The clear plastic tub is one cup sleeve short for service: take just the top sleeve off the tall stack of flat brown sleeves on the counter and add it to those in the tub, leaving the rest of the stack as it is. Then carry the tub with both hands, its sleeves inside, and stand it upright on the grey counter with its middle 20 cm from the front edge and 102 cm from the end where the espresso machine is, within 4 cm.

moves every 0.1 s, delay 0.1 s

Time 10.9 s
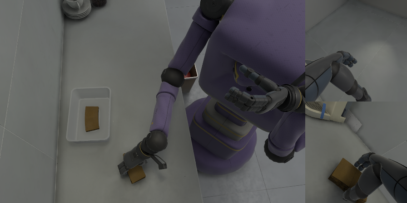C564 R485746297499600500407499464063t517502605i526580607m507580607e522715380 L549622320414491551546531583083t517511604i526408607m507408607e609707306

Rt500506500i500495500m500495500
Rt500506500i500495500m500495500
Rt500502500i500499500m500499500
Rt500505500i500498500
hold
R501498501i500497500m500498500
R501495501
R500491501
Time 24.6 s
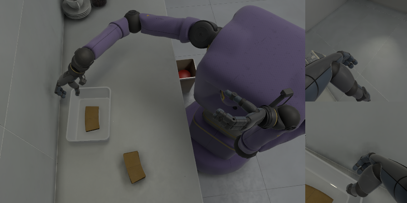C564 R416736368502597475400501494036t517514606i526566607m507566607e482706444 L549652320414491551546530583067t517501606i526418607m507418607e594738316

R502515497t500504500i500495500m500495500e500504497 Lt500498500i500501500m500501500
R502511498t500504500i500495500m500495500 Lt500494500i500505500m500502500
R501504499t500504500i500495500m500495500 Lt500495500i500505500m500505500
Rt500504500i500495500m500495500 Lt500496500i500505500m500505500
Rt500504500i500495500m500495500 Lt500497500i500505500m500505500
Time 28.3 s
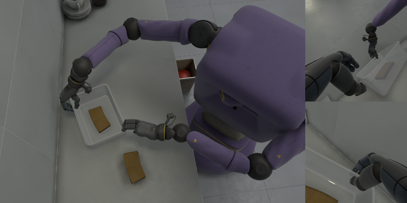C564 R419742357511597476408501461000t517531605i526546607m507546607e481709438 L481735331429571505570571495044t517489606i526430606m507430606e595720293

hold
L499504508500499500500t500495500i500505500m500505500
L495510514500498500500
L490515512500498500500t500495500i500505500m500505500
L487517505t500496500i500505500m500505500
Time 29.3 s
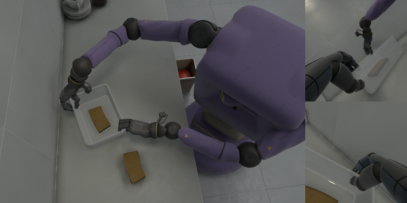C564 R419742357511597476408501461000t517531605i526546607m507546607e480709438 L474745335429571504571571497024t517480606i526440607m507440607e590725305

Lt500495500i500505500
Lt500495500
Lt500501500i500505500
hold
Li500505500
Lt500494498i500503499m500502499
L502497500t500490498i500505498m500503499
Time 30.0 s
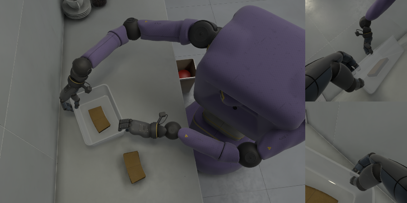C564 R419742357511597476408501461000t517531605i526546607m507546607e481709438 L474745335429571504571571497022t517478606i526441607m507441607e590725305

R502494501t503513496m500494497 L502494500
R502490501 L502490500t500495499i500503499m500501500e497490497
R502486500 L501486500t500496499e496487495
R502484500 L502484501t500496499i500503499m500501500
R501488500 L502489500t500495499i500504499
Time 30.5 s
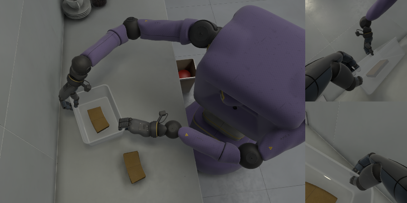C564 R419738357511597476408501461000t518531605i526545606m507545606e480708438 L474741335429571504571571497011t517471604i526444606m507444606e590721303

Lt500494499i500505499m500502500
Lt500494498i500506498
Lt501493498i500507498m500503499
R502497501 L502497502t501491497i500508497m500503499
R505492507500501500500 L505492506500501500500i500508497m500504499
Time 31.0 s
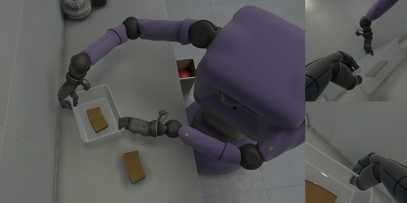C564 R419737357511597476408501461000t518531605i526545606m507545606e480708438 L474740335430571504571571497007t517468604i526446606m507446606e589720302

R509485514500503500500 L507485510500503500500t501490497i500508497
R512479520500504501500 L509480513500504501500i500508497
R515477525500505501500 L512478517500505501500t501489497
R519480533500506500500 L514480522500506500500i500509497m500504499
R522484540500507500500 L516485527500507500500e499489496
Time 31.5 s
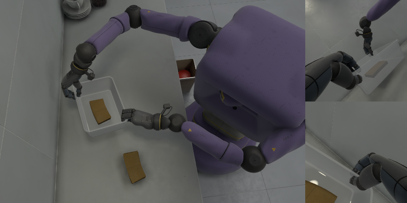C564 R425728370508597475405500468000t518531605i526545606m507545606e484697452 L478731343430571509570571492006t518468605i526446606m507446606e589714298

R526490546500508500500e528442541 L518492531500508500500e499494498
R528495549500508500500 L520497533500509500500
R528498550500509500500t501513495 L519499534500509501500
R528499550501509500500 L519500534500509501500
R528499550501509500500 L519500535500510500500e497499505
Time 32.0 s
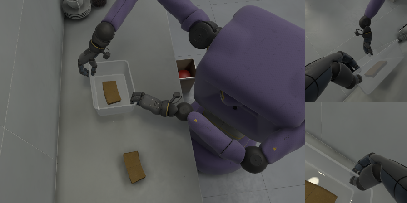C564 R438727393505596474402500482000t517531605i526545606m507545606e500671469 L486729359432571518568571482006t518468605i526447606m507447606e589714298

R529498550500509500500e543475520 L518500535500510500500e496497506
R529498550500509501500e544484520 L518499535500509500500e496500508
R529500549501508500500e545487517 L518500535500509500500e496502509
R529501548501508500500 L517502534500509500500
R527504545501508500500 L516505531500508501500e498512512
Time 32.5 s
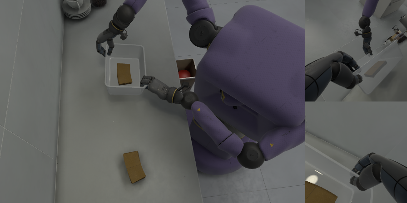C564 R454727422500596474400500499000t517531605i526545606m507545606e530656481 L496730381437571531564570470006t518468605i526447606m507447606e587715303

R522513535501507500500 L513513525500507501500e502520513
R515523524501505500500 L509522517500505500500e505526513
R509526515 L505525510e507527512
R506522510500501500500e497512505 L504522506500502500500e507523510
R504516506500501500500 L503516503e506515507
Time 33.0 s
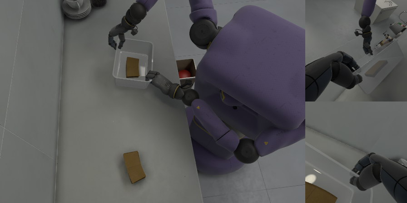C564 R462738434498596474400500507000t517531605i526545606m507545606e539660485 L500741390439571535562570465006t518468605i526447606m507447606e590727309

R503512503 L503512501t499489496i500510496m500505498e504509505
R501507501 L502507501e502505502
Le500502501
hold
hold
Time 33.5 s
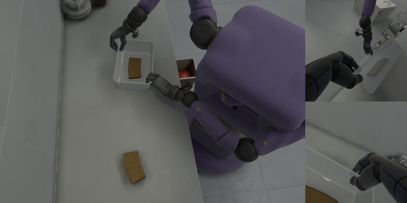C564 R462742435498597474400500508000t517531605i526545606m507545606e538662486 L500744390439571536562570465007t519468605i526445607m507445607e591730310

R501499501500500500500t501507498i500496498m500497498 Lt498495498i500505498m500503499
Rt500501500i500501500m500501500 Lt501500500i500499500m500499500
Rt500498500i500502500m500502500 Lt500502500i500498500m500498500
Rt500496500i500504500m500504500 Lt500505500i500497500m500497500
Rt500489500i500512500m500512500 Lt499514501i500491500m500492500
Rt500476500i500523499m500518500 Lt498528500i500479499m500483500
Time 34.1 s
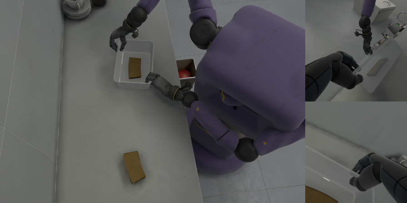C564 R462742435499597474400501508004t517529605i526548607m507548607e537662486 L501745390439571536562570464012t520469605i526442607m507442607e591730311

R502498500t499479500i500527499m500522500 Lt498522500i500483499m500486499
Rt499487500i500517500m500516500 Lt498513500i500491499m500492499
Ri500508500
Rm500502500
hold
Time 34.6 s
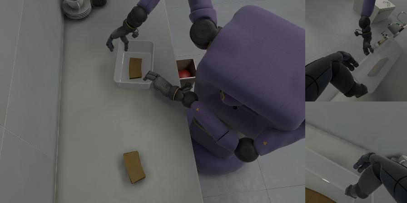C564 R462742435498597474400500508051t516507606i526574607m507574607e538662486 L501745390439571536561570464052t517494606i526426606m507426606e591730310

hold
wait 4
R501493501 L504495499
R501484503 L508490496
R501474505 L512483493
R501466507 L515478491
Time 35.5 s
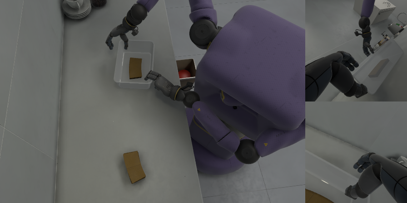C564 R462736436499597474400501508052t516507606i526574607m507574607e540656484 L503741389439571536561571464052t517494606i526426606m507426606e591728307

R496461506e508469484 L513473489e500482480
R488459504e507490495 L509468484e499474478
R484462503e504508506 L504466482e498471479
R486468502e500519511 L500468482e499470481
R491478501e498518510 L499471483e499472485
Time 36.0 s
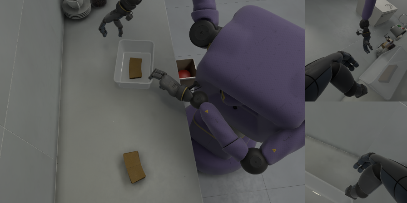C564 R455717438499597475400501508052t516507606i526574607m507574607e543652482 L506725380439571536561570464052t517494606i526426606m507426606e591715296

R497489501 L499474485e500476488
L500482490e501484492
L500491495e500492497
Le499498500
hold
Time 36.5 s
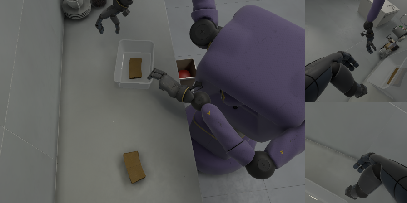C564 R454715439499597475400501508052t516507606i526574607m507574607e543654484 L505718375439571536561570464052t517494606i526426606m507426606e591708292

hold
hold
hold
L502499501
hold
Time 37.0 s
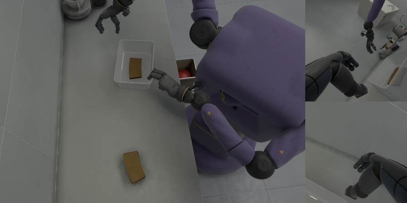C564 R454715439499597475400501508052t516507606i526574607m507574607e543654484 L506718375439571536561571464052t517494606i526426606m507426606e591708292

hold
L501499500
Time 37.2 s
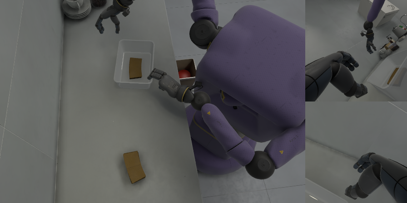C564 R454715439499597475400501508052t516507606i526574607m507574607e543654484 L506718376439571536561571464052t517494606i526426606m507426606e591708292

hold
hold
hold
hold
hold
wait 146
done
